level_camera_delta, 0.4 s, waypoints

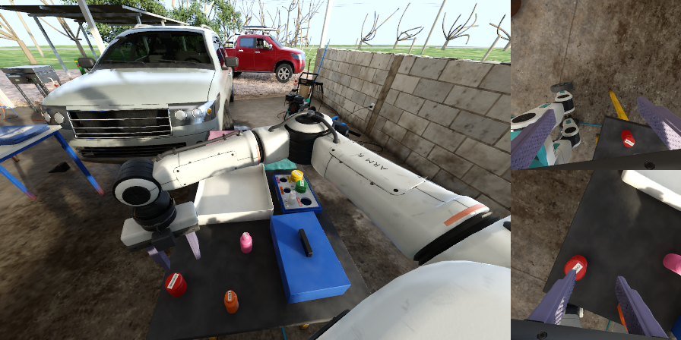R -186 441 209, 0 100 0, 92 0 38, 62. L -401 234 -21, 0 100 0, -48 0 88, 128. Base. Head -29 37. Camera 572, 0 61 80, 100 0 0

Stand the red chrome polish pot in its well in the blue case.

R469528475500498501500 L500500500500500500500 B500500500 E500501
